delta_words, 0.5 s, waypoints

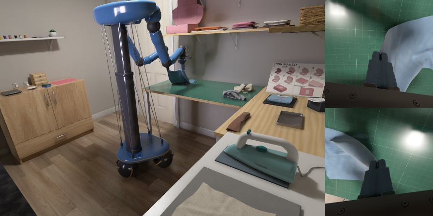R 211 374 2155, 5 99 13, -29 14 -95, 3. L 43 375 2229, 10 99 10, 70 -14 70, 2. Base. Camera 1380, -2 36 93, 100 6 0

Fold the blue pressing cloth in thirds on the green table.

R left 16 up 59 away 2 tipaway 14 cw 13 tipright 7 open 2 L left 9 up 59 away 21 tipaway 11 ccw 3 tipright 10 close 1 B500500500
